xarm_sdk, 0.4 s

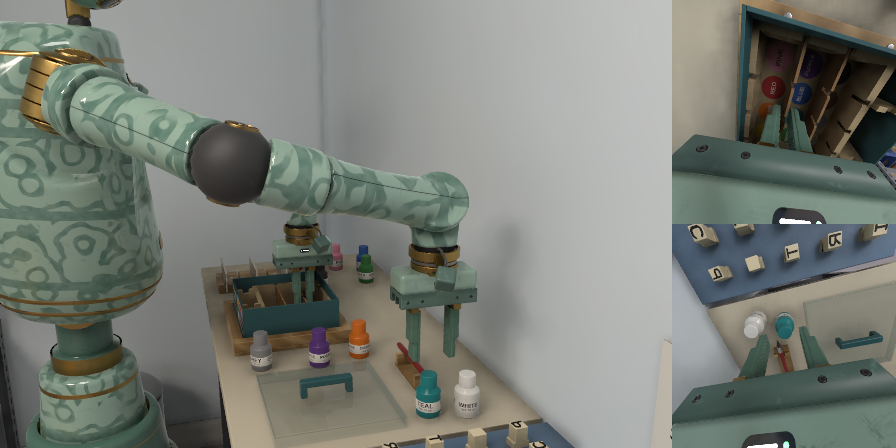R 517 -415 907, -1 -1 -100, -100 0 1, 42. L 412 -21 852, -1 0 -100, -100 0 1, 12. Base. Camera 181 -1192 1299, 24 94 -24, 97 -25 -2
right.set_servo_cartesian([516.7, -415.3, 906.7, 179.6, -0.3, -90.1])
right.set_gripper_position(325)
left.set_servo_cartesian([412.2, -21.4, 852.1, 179.7, -0.1, -90.1])
left.set_gripper_position(94)
base.move(0.0, 0.0, 0.0)

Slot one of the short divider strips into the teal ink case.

right.set_servo_cartesian([516.6, -415.3, 907.1, 179.6, -0.3, -90.1])
left.set_servo_cartesian([411.9, -21.0, 864.6, 179.8, -0.2, -90.1])
base.move(-0.1, 0.0, 0.0)
